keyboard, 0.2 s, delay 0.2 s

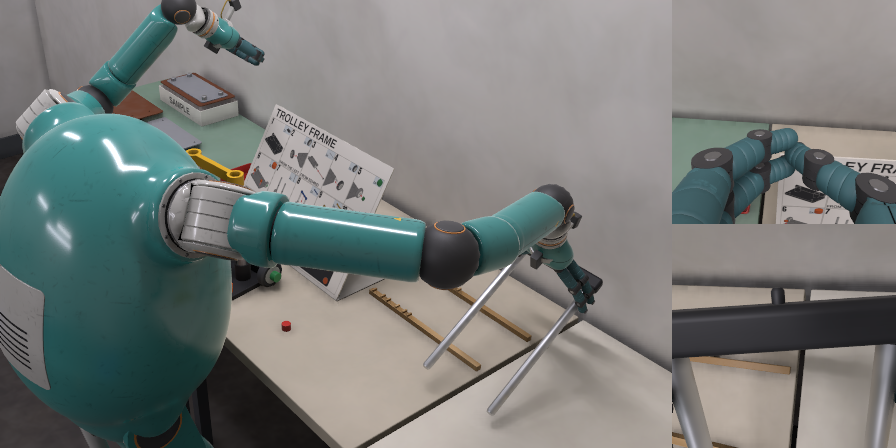R 387 913 1304, 17 91 39, 72 16 -68, 126, tips 0 -85 140, 12 84 140, -12 84 140. L -181 671 1836, 61 63 48, 62 -1 -78, 0, tips 0 9 143, 12 2 144, -12 2 144. Base. Camera 1823, 0 52 86, 100 1 0

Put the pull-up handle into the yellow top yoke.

L> thumb 0 4 1 index 0 -3 2 middle 0 -3 2 B -12 23 -0.8
